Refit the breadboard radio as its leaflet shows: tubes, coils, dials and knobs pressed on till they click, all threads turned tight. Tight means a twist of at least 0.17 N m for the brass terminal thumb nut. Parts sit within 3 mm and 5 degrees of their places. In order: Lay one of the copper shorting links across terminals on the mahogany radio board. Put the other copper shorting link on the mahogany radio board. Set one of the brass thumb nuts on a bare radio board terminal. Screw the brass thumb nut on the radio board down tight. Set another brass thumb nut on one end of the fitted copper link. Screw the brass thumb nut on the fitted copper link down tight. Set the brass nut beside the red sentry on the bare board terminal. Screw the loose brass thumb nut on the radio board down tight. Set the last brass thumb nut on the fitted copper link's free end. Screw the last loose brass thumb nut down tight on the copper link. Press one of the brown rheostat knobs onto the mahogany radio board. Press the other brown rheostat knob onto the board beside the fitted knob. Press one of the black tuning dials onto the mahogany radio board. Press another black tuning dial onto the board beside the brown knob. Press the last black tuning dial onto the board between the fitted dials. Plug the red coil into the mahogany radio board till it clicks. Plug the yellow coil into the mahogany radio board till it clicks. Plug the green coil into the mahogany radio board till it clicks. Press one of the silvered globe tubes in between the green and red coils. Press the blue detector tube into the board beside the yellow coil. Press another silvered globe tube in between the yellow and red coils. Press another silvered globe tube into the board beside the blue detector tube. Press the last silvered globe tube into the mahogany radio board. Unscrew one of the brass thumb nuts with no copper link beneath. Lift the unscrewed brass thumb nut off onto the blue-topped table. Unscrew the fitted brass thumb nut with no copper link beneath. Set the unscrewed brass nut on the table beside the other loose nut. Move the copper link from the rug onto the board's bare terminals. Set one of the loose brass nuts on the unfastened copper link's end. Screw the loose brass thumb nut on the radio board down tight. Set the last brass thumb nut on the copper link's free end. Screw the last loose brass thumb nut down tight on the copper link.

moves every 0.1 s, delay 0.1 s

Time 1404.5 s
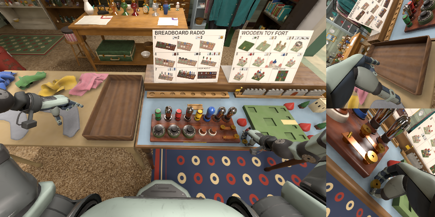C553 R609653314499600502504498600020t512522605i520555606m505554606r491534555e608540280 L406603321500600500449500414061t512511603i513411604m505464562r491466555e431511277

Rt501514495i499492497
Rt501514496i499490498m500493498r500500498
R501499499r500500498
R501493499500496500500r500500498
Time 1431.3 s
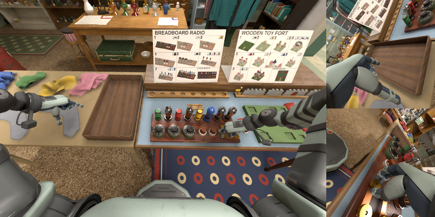C553 R581644318499600501404499527018t512524604i521554605m505554604r491535549e594537291 L406603321500600500449500414061t512511603i513411604m505464562r491466555e431511277

R502501500501554500500t502512497
R502501500500554500500t502514496i498491497m500495498r500501499
R502501499500555500500t502516495m500494498
R502501499501553500500i498490497
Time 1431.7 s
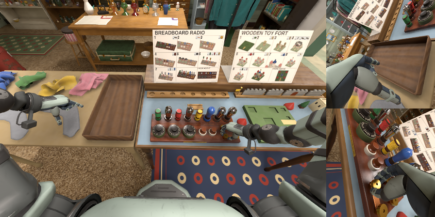C553 R581644318499600500452499588017t513524604i521554605m505554604r491536547e598531284 L406603321500600500449500414061t512511603i513411604m505464562r491466555e431511277

R502501499501545500500e477491511
R502501499500536500500t502516495e477492510
R502501499500533500500e474492511
R502501498500531500500e465494516
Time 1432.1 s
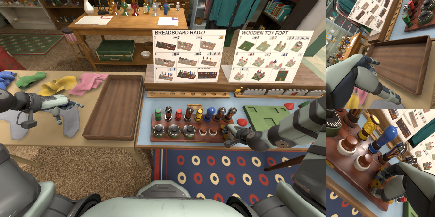C553 R581644317499600501512500599017t512524604i521554605m505554605r491536547e592528286 L406603321500600500449500414061t512511603i513411604m505464562r491466555e431511277

R503501498500529500500
R503501499500528500500e433499526
R502501499500529499500
R502501499500533500500
